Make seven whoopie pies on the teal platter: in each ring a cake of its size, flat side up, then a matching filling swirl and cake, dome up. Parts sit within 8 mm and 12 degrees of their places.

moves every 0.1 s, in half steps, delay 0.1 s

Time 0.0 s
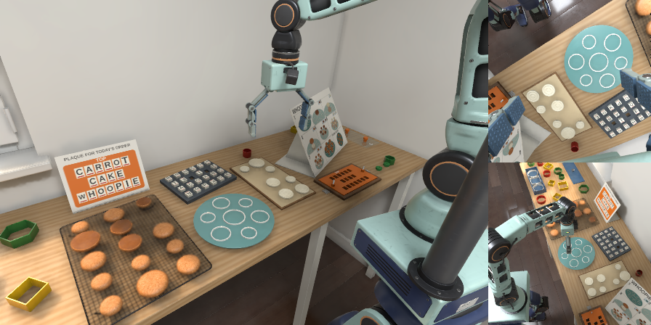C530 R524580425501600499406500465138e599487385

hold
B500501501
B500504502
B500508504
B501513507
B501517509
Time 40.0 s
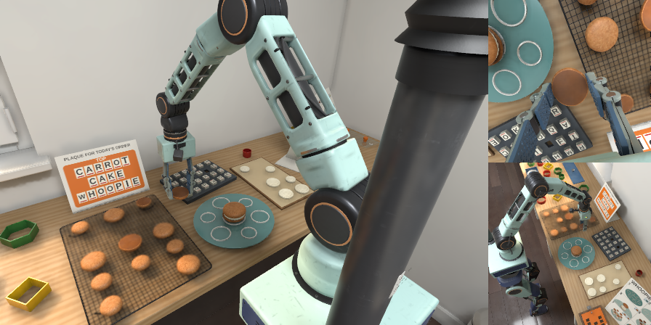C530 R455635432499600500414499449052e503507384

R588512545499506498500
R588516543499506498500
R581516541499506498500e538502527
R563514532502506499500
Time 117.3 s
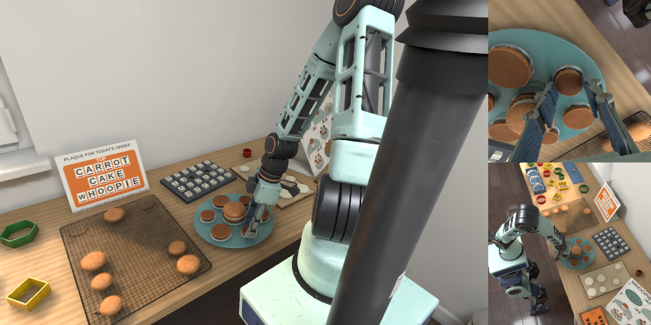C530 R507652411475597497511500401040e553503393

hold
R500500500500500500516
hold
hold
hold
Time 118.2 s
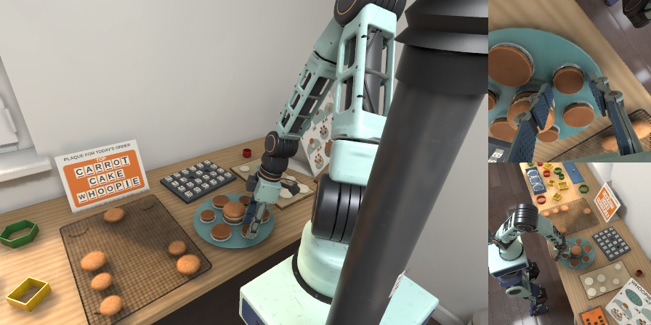C530 R507651411475597497511500401056e553502392

R504438507499502498500
R512440530499510496500
R518452553498516494500
R526468578496522495500
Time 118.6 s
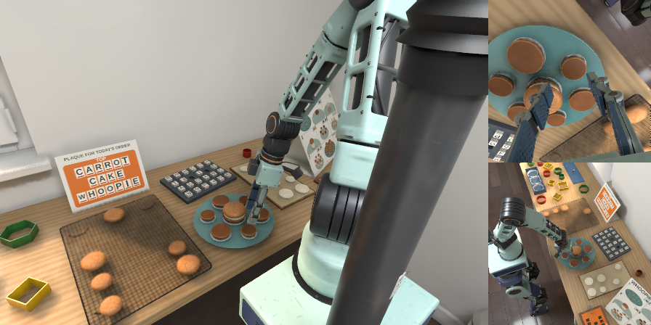C530 R509638416477597499506500400056e555496381

R532480591496526493507
R534484596497526491500
R534488598498528488514
R535492600498530488500
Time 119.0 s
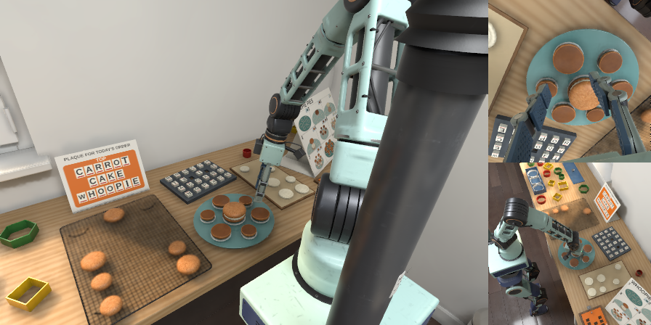C530 R516634435483598499488497401065e554497383

R534500598499528490504
R537510599501528489500
R534520598501528489500
R533532592499526490500
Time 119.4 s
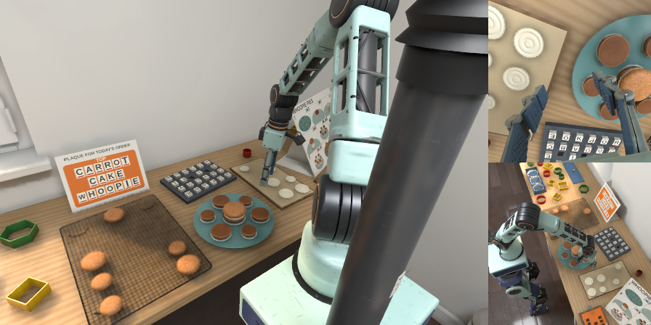C530 R524636459492600500464497407073e550506397

R531544589499526490500
R529556581501524491500
R525558570501520491500
R518546549500514494500
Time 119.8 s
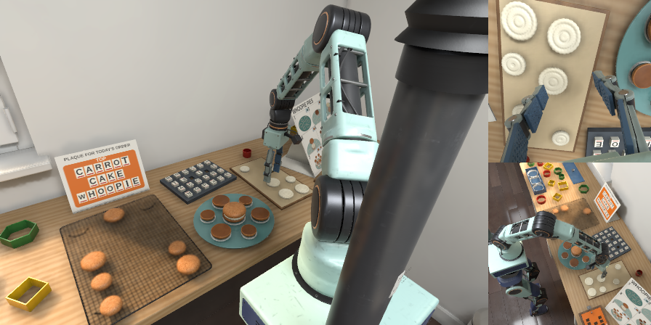C530 R530645475498600500450498414073e548516407

R510530530501508497500
R505514515504504499500
R502506506
hold
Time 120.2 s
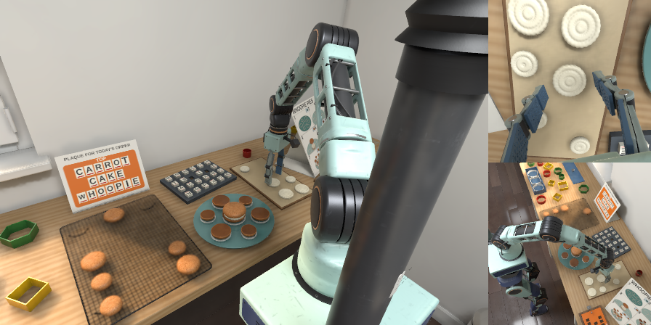C530 R532651481500600500445500417073e546524414

hold
R500506500
R500514500
R500522500
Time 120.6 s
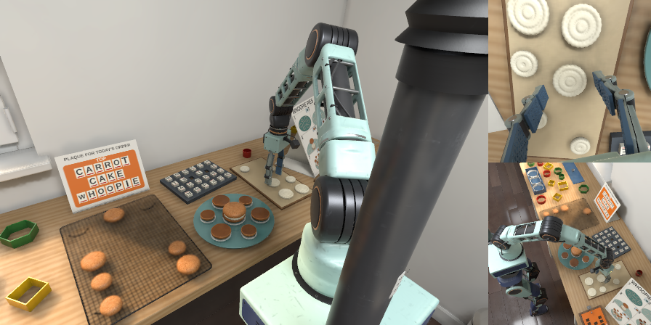C530 R532652481500600500445500417073e546524414

R499524498
R499520498
R500510500
hold
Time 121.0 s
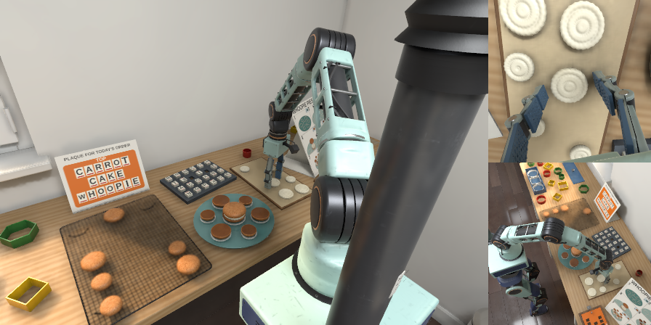C530 R532656480500600500445500417073e546527416

hold
R500500500500500500479
hold
hold
hold
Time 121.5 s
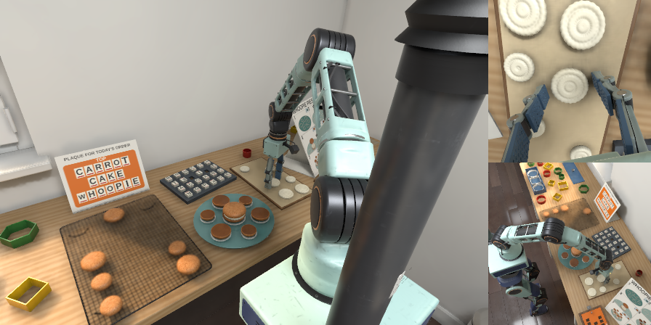C530 R532656481500600500445500417066e546527416

hold
hold
hold
hold
R500488500
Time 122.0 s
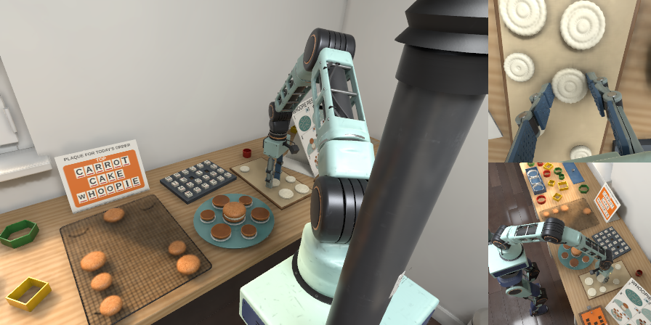C530 R532656481500600500445500417054e546527416

R497472499
R491452492
R480440485500502500500
R459440471500506500500
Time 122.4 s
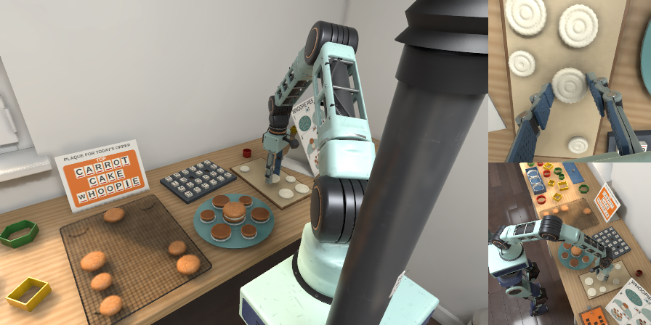C530 R531649480500600501445501417054e546523413

R439448457498506501500
R426456448498508501500
R423466445498508501500
R418478443500508500500
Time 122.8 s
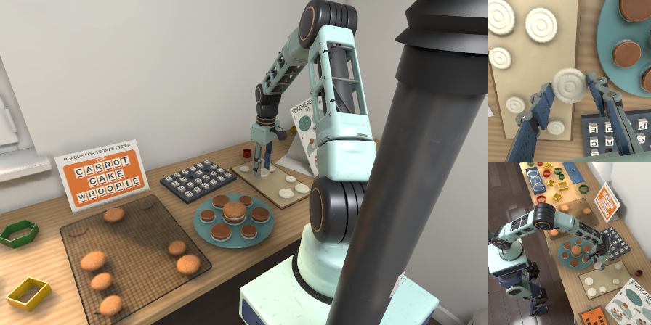C530 R517638470500600500440500420054e540513405

R415488440500508500500
R412500438498508501500
R415508441498508501500
R418514443498508501500
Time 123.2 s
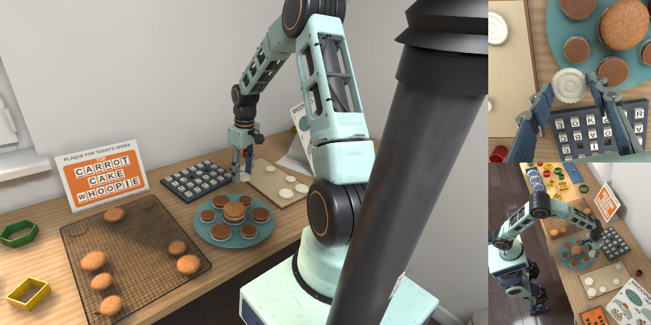C530 R499636457500600501436501424054e531508398

R423516445498508501500
R442514458498506501500
R464510474498504501500
R484504489
